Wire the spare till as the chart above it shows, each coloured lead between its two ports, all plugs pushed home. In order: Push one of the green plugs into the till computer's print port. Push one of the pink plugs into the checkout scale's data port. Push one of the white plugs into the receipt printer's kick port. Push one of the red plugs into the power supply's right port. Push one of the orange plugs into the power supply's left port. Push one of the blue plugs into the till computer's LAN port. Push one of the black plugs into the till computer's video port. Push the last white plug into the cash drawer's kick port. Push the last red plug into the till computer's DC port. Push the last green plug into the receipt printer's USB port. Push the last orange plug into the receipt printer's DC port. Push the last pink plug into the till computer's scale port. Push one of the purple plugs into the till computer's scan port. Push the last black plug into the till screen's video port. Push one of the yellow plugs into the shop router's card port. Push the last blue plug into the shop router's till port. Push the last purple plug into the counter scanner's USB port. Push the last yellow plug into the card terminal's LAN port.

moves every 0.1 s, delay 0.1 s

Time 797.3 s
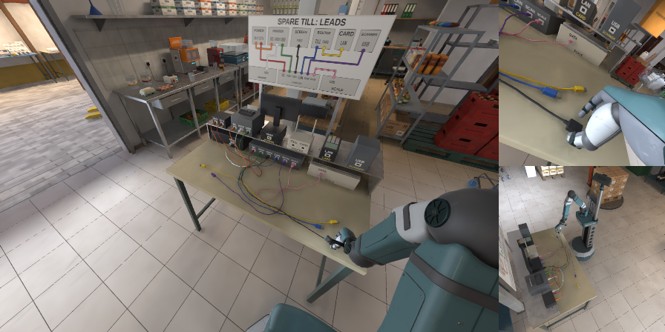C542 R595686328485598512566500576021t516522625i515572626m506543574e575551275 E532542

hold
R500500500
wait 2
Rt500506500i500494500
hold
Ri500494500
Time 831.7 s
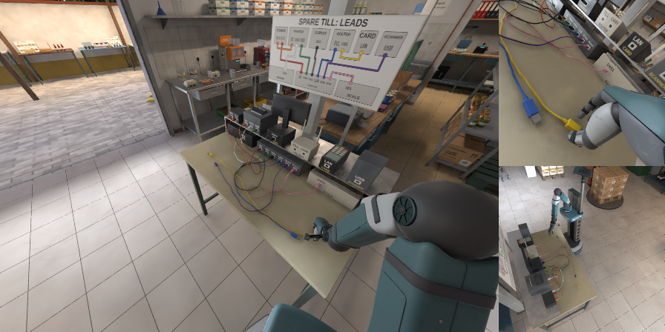C542 R575685337495600502532500595016t515525624i515569626m506543574e565550278 E532542

R500504500500501501500
R500501500
hold
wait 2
Rt500506500i500494500
hold
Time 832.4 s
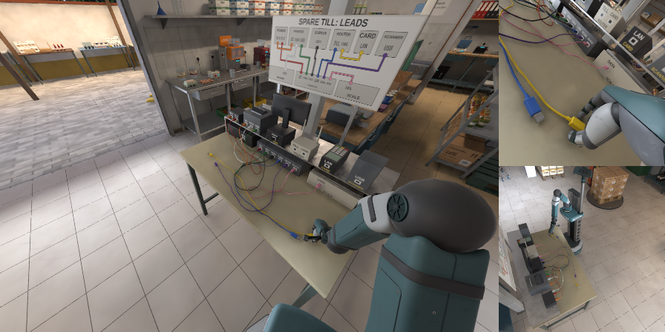C542 R574687337493600502534500594016t515525624i515569626m506543574e565552280 E532542

Ri500494500
Rt500505500i500494500
Rt500504500i500494500
Rt500505500i501493500
Rt500501499i500497499
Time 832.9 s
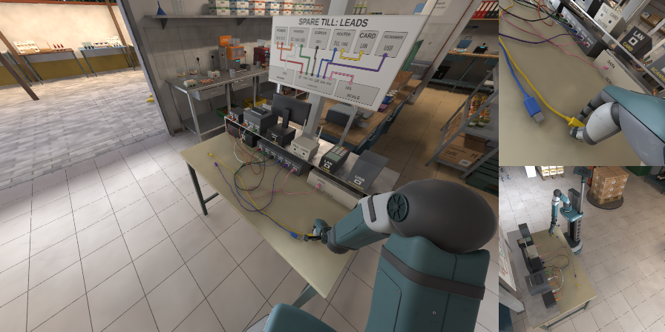C542 R574687337493600502534500594004t515532625i515560626m506543574e565551280 E532542

Rt500505499i501494498m500500499
Rt501509497i502490496m500500497
Rt501513496i502488496
R500500500499497498500m500500497
R499500502498491494500t501513496m500500497
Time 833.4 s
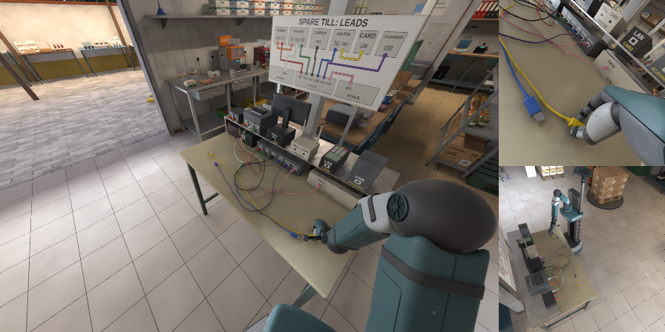C542 R574688337493600502533500594002t515533624i516558626m506543572e565552280 E532542

R498500503498487491500i502488496m500500497
R497500503498486491500m500500497
R497501503498486491500
R497501503499486490500m500500497
R497501503500486490500
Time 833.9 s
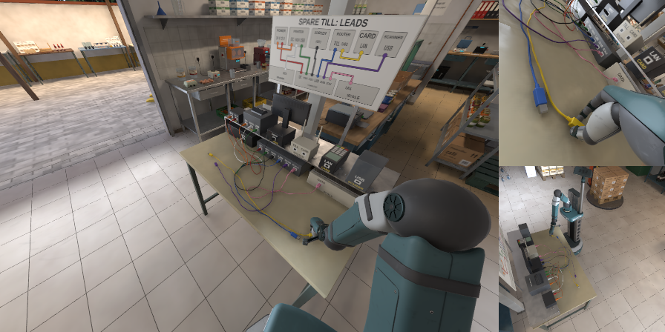C542 R574687338509600499510500599002t515534624i516558626m506544568e564552281 E532542

R497501503500486490500
R498501502500486490500t501512496m500500497
R498501502501486490500
R497502502502486490500
R497502502502486489500m500501498
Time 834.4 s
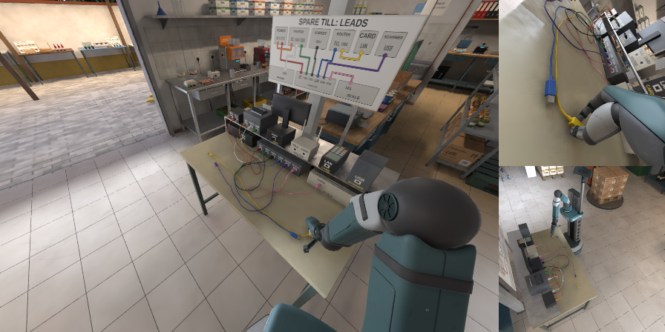C542 R573687340527596505484500599002t515533624i516558626m506544564e562552282 E532542

R498502502502487489500
R498502502503487489500
R497502502504487489500
R497503502505488489500
R498503502506489489500
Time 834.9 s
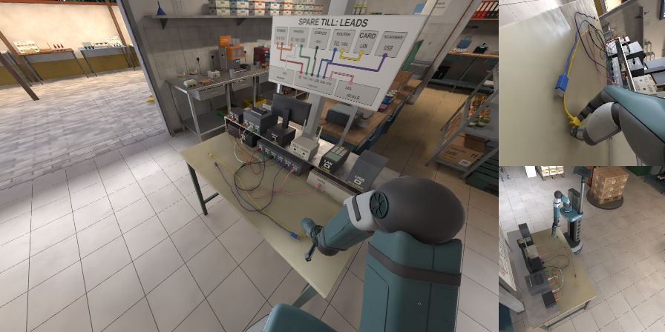C542 R573688341543588518461500592003t515533624i516558625m506545563e561554284 E532542

R498503502506489488500
R498503502506489488500
R498503502507490488500
R498504502508491488500
R498504502509491488500
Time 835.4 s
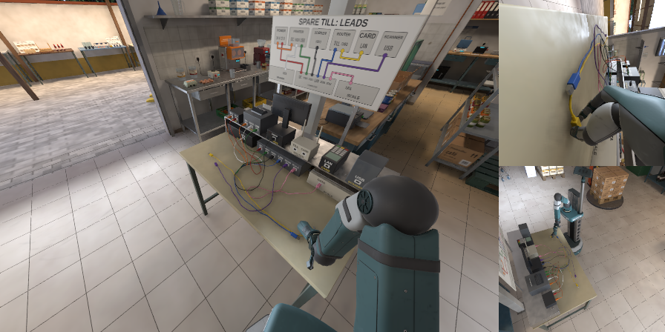C542 R572688343555574538444500583003t515533624i516558625m506545563e560558289 E532542

R498504502510492488500
R499504503510492487500
R499503502508494490500t503512496
hold
hold
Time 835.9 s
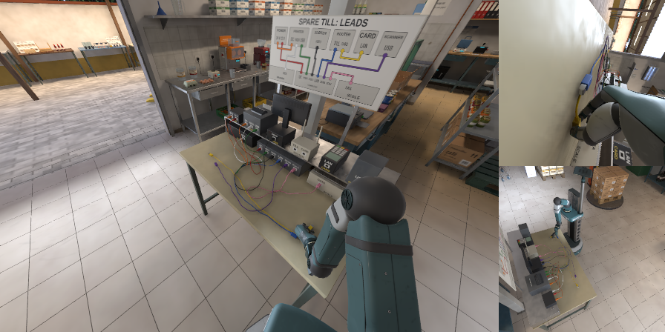C542 R571688345562555556433500575003t515533624i516558625m506545562e560567297 E532542

hold
Rt503519493i503483493m500500501
Rt503525491i504477490
hold
R500501500500500500500
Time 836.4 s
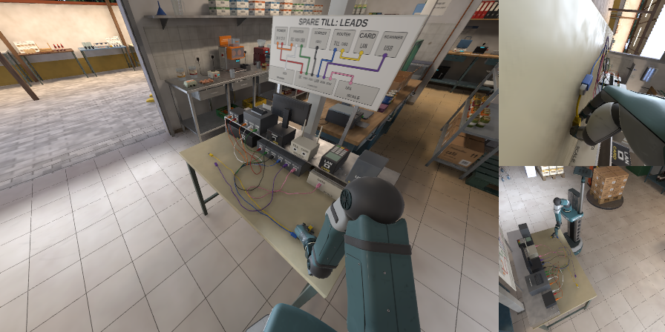C542 R571688345562555556433500575002t516534624i516558625m506545563e560568298 E532542

Rt503525490m500500499
hold
Rm499497503
Rm499498503
Rm499498503
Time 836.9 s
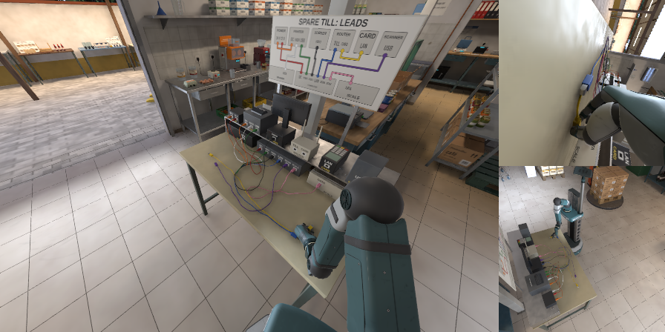C542 R571689345562555556433500574001t515534624i516558625m506543564e560568298 E532542

Rm500498503
hold
Rm500498503
Rm500498503
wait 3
R500494500
R500487500
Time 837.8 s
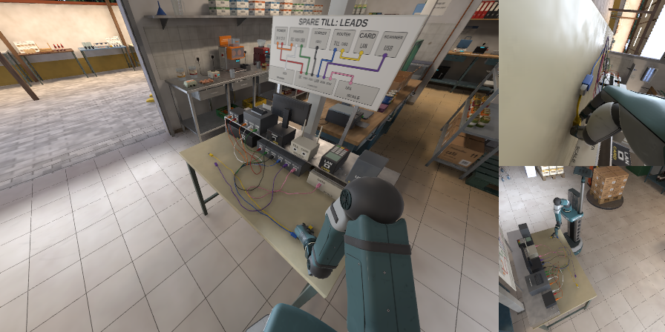C542 R571689345562555556433500574000t515534624i516558625m506539570e560568298 E532542

R501479500
R500474501
R498467507
R495462513500499501500
R490461523500498502500
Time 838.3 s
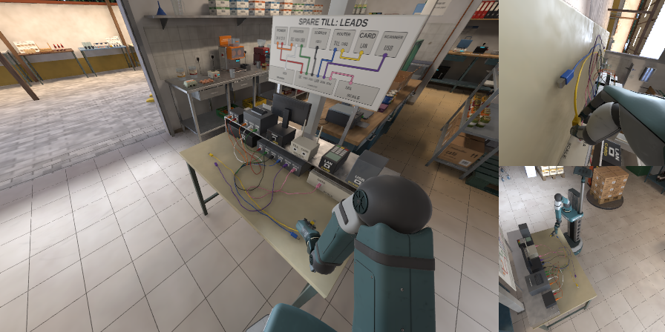C542 R571677346562555556433500574000t516534624i516558626m506539570e558557288 E532542

R486464531500497502500
R485469537500497502500
R483472540500497503500
R482473540500497503500
R481474540500497502500
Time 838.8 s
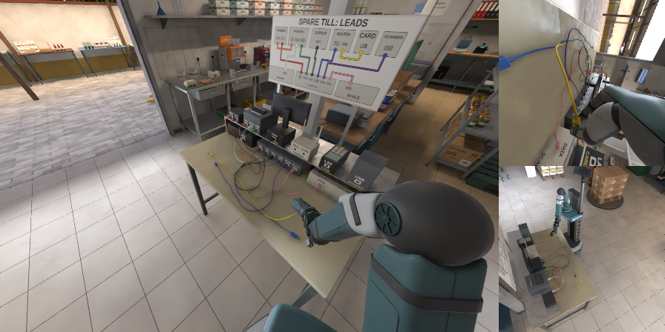C542 R564659363558557558430498571000t515534624i516558626m506539570e554547275 E532542

R481474540500497502500
R482475540500497502500
R483478536
R485481530500498501500
R488485523
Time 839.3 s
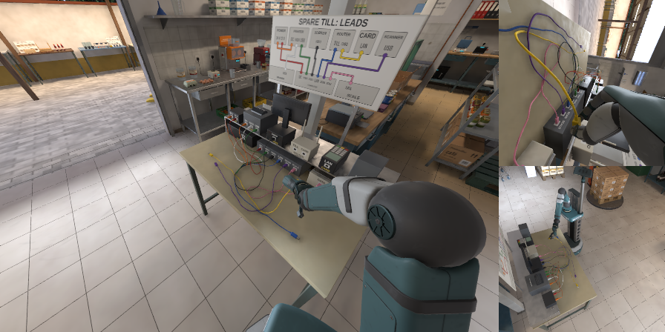C542 R556646384553559561427496568000t515534624i516558626m506539570e552547275 E532542

R491489517501499501500
R495494509
R498497503
R499499500
hold
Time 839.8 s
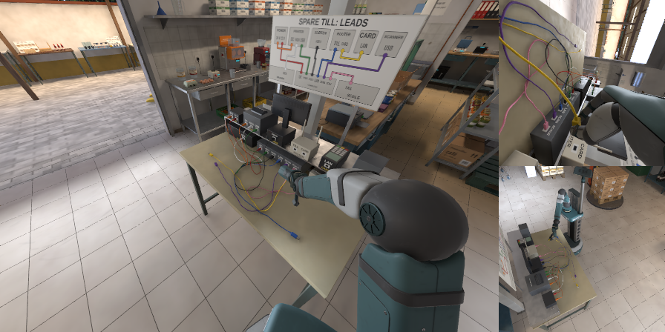C542 R552641392551559562426495567000t516534624i516558626m506539570e551548277 E532542

hold
hold
B503500500
B507500500
B507500500
hold
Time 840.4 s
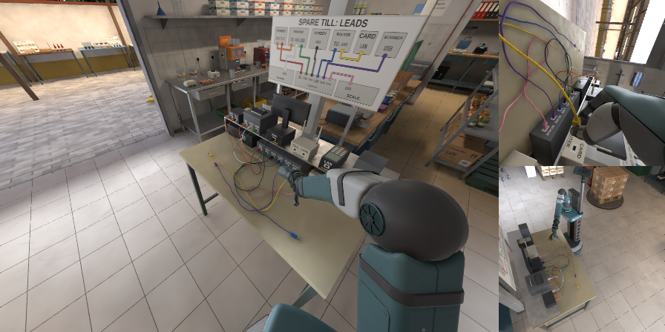C542 R552641392551559562426494567000t515534624i516558626m506539570e551548277 E532542

hold
hold
hold
hold
hold
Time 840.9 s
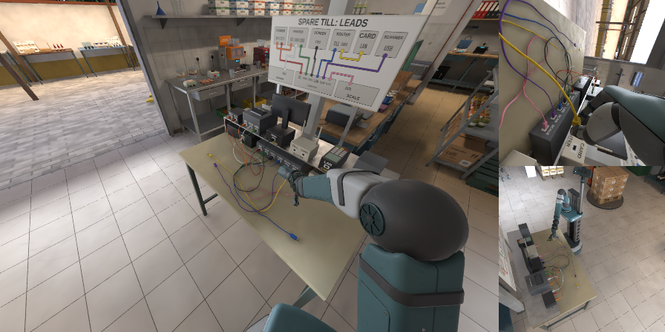C542 R552641392551559562426494567000t515534624i516558626m506539570e550548277 E532542

R500500511
R500500523
R501501534
R503501539
R508502539500501499500
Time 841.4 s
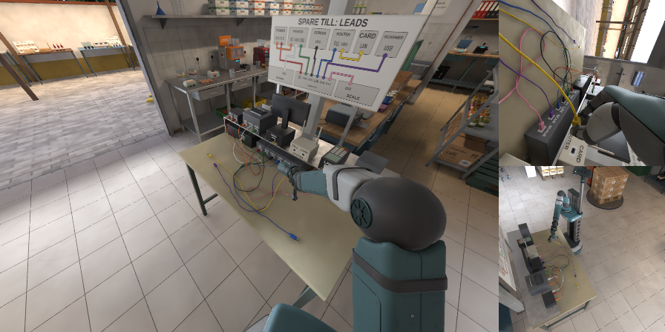C542 R552641400552559562426495567000t515534624i516558626m506539570e550552282 E532542

R513504536500502499500
R515504530500502499500
R514504523500502499500
R512503516
R510503512500501499500
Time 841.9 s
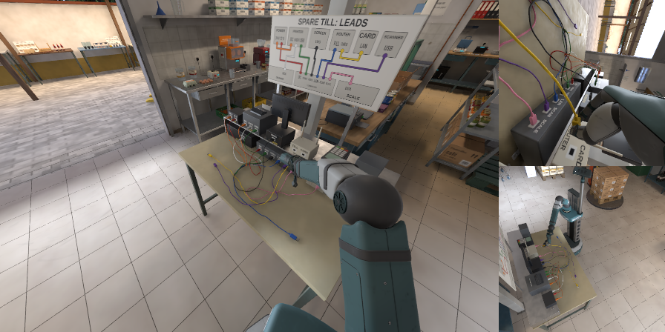C542 R559643418554559559428496569000t515534624i516558626m506539570e552562293 E532542

R507502509
R505501507
R503500504501500500500
R502500501
hold
